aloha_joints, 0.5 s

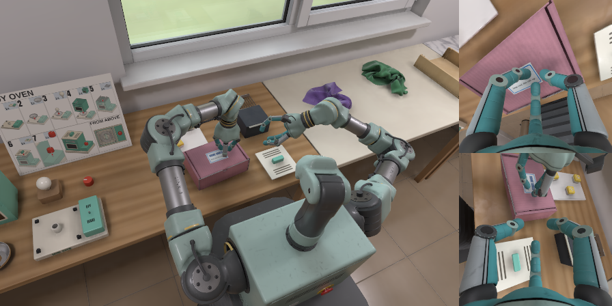R joints 58 65 -45 122 -103 71 -118, 475 -194 160, 35 69 -64, 86 -50 -6, 45, tips 0 -30 147, 26 15 146, -26 15 147. L joints 106 3 -107 79 -100 92 -43, 519 -46 96, 3 0 -100, 4 -100 0, 18, tips 0 17 147, 15 -9 147, -15 -8 147. Torso joints 270. Base. Camera -146 281 975, 56 -29 -77, -40 -92 6
[1.850, 0.051, -1.875, 1.385, -1.743, 1.600, -0.745, 0.13, 0.000, 0.017, 0.147, 0.015, -0.009, 0.147, -0.015, -0.008, 0.147, 1.011, 1.133, -0.781, 2.129, -1.795, 1.241, -2.055, 0.31, 0.000, -0.030, 0.147, 0.026, 0.015, 0.146, -0.026, 0.015, 0.147, 0.270, 0.000, 0.000, 0.000]

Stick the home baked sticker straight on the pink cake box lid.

[1.968, 0.416, -1.794, 1.938, -1.882, 1.459, -0.442, 0.13, 0.000, 0.017, 0.147, 0.015, -0.008, 0.146, -0.014, -0.009, 0.147, 1.012, 1.134, -0.781, 2.133, -1.797, 1.240, -2.051, 0.31, 0.000, -0.031, 0.147, 0.027, 0.016, 0.147, -0.026, 0.016, 0.147, 0.270, 0.000, 0.000, 0.000]
